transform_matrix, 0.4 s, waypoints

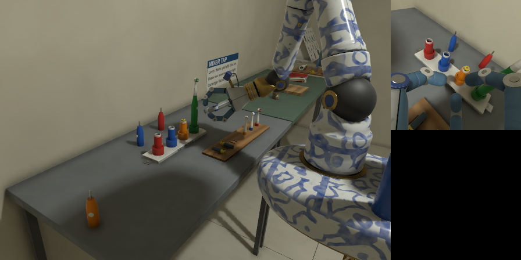R 470 -65 934, 78 42 -45, 36 -91 -22, 31, tips 0 -23 133, 20 12 132, -20 12 132. Base. Camera 41 739 1274, 46 -79 -41, -86 -51 4
matrix: 0.504 0.362 0.785 0.470 -0.009 -0.906 0.423 -0.065 0.864 -0.220 -0.453 0.934; gripper: 0.031; thumb: 0.000 -0.023 0.133; index: 0.020 0.012 0.132; middle: -0.020 0.012 0.132
base: 0.000 0.000 0.000

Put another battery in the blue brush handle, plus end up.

matrix: 0.801 0.133 0.584 0.433 -0.162 -0.891 0.425 -0.073 0.576 -0.434 -0.692 0.915; thumb: 0.000 -0.024 0.133
